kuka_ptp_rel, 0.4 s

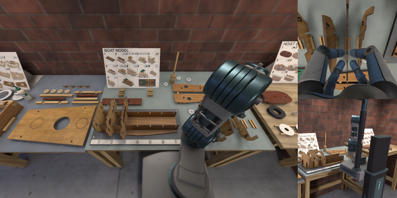R joints 16 34 -14 135 0 58 -96, 369 -230 94, 0 0 -100, 70 71 0, 27, tips 0 -23 157, 23 0 157, 0 23 157, -22 0 157. Torso joints 579. Base. Head 0 52. Camera 16 163 665, 62 0 -78, 0 -100 0

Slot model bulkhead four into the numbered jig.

PTP_REL {A1 0.46, A2 -0.17, A3 3.15, A4 3.99, A5 0.02, A6 -7.12, A7 -0.32}
GRIP(26.9)
